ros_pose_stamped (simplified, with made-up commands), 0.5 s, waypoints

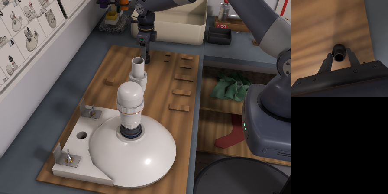R 583 -300 807, 0 0 -100, -9 -100 0, 44. Base. Camera 369 777 1494, 14 -75 -65, -98 -21 2
pose: {position: {x: 0.5834, y: -0.2998, z: 0.8074}, orientation: {x: 0.999, y: -0.044, z: 0.000, w: 0.001}}
gripper: {position: 0.0444}
base: {forward: 0.0000, left: 0.0000, turn_left: 0.000}

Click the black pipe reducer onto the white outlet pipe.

pose: {position: {x: 0.5837, y: -0.2998, z: 0.8075}, orientation: {x: 0.999, y: -0.044, z: -0.001, w: 0.001}}
gripper: {position: 0.0194}
base: {forward: -0.0001, left: 0.0000, turn_left: 0.000}
